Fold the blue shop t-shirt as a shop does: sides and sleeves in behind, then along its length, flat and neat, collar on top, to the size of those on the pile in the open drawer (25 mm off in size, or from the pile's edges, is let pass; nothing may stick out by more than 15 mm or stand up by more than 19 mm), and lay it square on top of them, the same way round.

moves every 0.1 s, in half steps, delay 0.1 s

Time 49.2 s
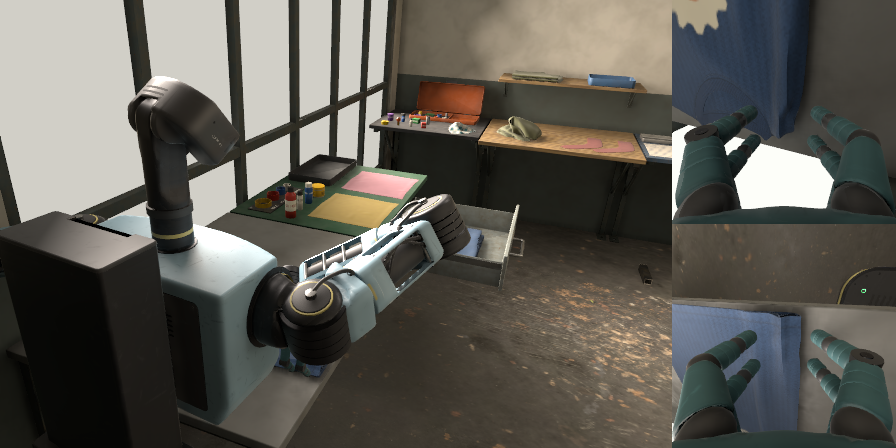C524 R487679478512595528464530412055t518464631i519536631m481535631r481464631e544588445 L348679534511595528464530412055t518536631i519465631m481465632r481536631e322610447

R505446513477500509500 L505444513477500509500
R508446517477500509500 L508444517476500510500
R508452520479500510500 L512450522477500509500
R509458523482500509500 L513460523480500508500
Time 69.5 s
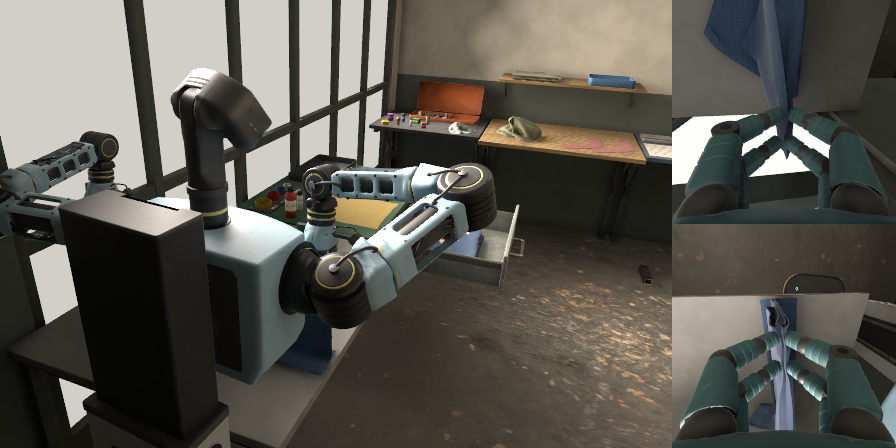C524 R492641491496599489462489408002t518489628i519507627m481509628r481490628e557577454 L354641547496599489463488408001t518511628i519494627m481491628r481508628e331599482

R490472469 L490472469e501472469
R491476470 L490474472e503470471
R490476472 L490474472e503476473
R492478473 L491476474e503478473
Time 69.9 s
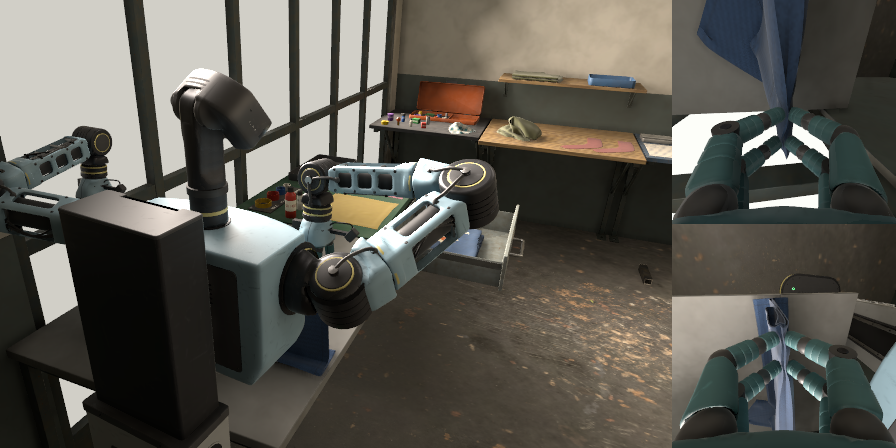C524 R490637487496599489462489408002t518489628i519507627m481509628r481490628e557575452 L352637543495599489463488408001t518511628i519494627m481491628r481508628e331595477

R492478476 L491476474e504480476
R492480476 L492478476e506476477
R493480478 L493480478e506476477
R495484479 L493482481e505482479
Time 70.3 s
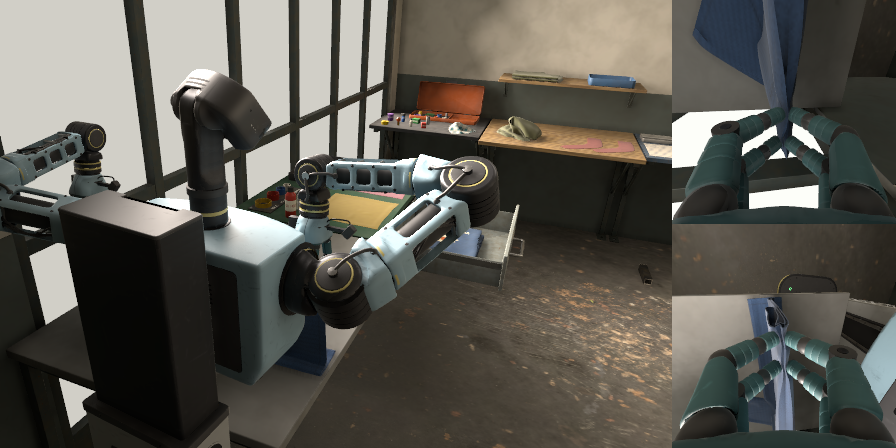C524 R488634483496599489462489408002t518489628i519507627m481509628r481490628e557574451 L350634539495599489463488408001t518511628i519494627m481491628r481508628e332591473

R496488485 L496486485e505486486
hold
hold
hold
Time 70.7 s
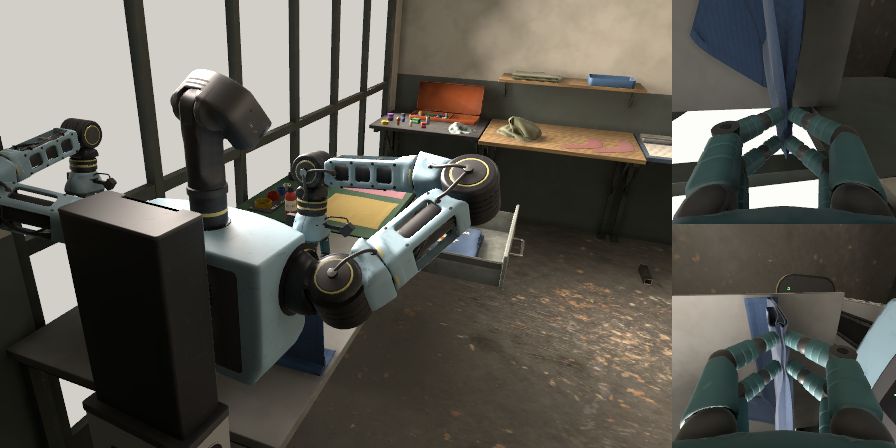C524 R488632481496599489463488408002t518489628i519507627m481509628r481490628e557573450 L349632537495599489463488408001t518511628i519494627m481491628r481508628e332590471

hold
hold
hold
hold
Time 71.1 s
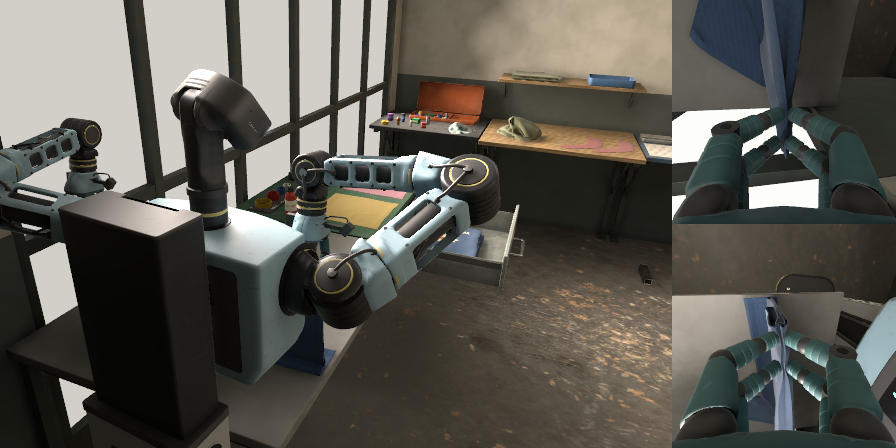C524 R488632481496599489463488408002t518489628i519507627m481509628r481490628e557573450 L349632537495599489463488408001t518511628i519494627m481491628r481508628e332590471

hold
hold
hold
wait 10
R505496503499500502500 L503496502
